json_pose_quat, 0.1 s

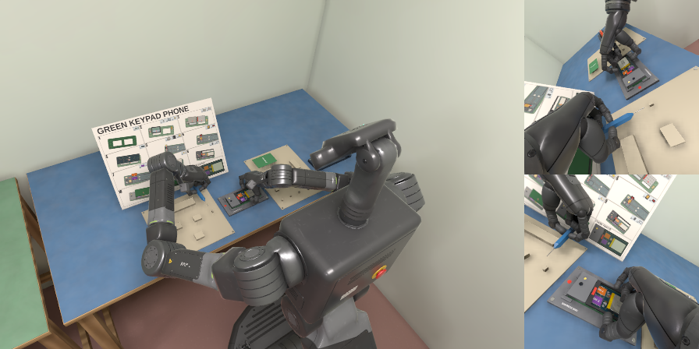R 438 -19 14, 2 21 -98, 100 0 2, 31, tips 16 16 108, 16 78 109, 6 45 65, -10 42 58, -22 41 52. L 525 140 31, 0 0 -100, -8 100 0, 2, tips 18 -35 106, 18 -58 108, 6 -45 63, -10 -43 56, -22 -42 51. Base. Camera -214 440 1015, 53 -42 -74, -54 -84 9
{"right": {"position": [0.438, -0.019, 0.014], "rotation": [0.066, -0.704, -0.702, -0.082], "gripper": 0.031, "thumb": [0.016, 0.016, 0.108], "index": [0.016, 0.078, 0.109], "middle": [0.006, 0.045, 0.065], "ring": [-0.010, 0.042, 0.058], "little": [-0.022, 0.041, 0.052]}, "left": {"position": [0.525, 0.140, 0.031], "rotation": [0.001, 0.039, -0.999, 0.001], "gripper": 0.002, "thumb": [0.018, -0.035, 0.106], "index": [0.018, -0.058, 0.108], "middle": [0.006, -0.045, 0.063], "ring": [-0.010, -0.043, 0.056], "little": [-0.022, -0.042, 0.051]}, "base": [0.000, 0.000, 0.000]}

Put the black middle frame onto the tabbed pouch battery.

{"right": {"gripper": 0.015, "thumb": [0.015, 0.019, 0.107], "index": [0.016, 0.075, 0.108], "ring": [-0.011, 0.042, 0.057], "little": [-0.021, 0.040, 0.053]}, "left": {"position": [0.525, 0.140, 0.032], "gripper": 0.000, "thumb": [0.017, -0.041, 0.103], "index": [0.019, -0.052, 0.104], "middle": [0.006, -0.044, 0.064], "ring": [-0.010, -0.042, 0.057], "little": [-0.021, -0.042, 0.051]}}
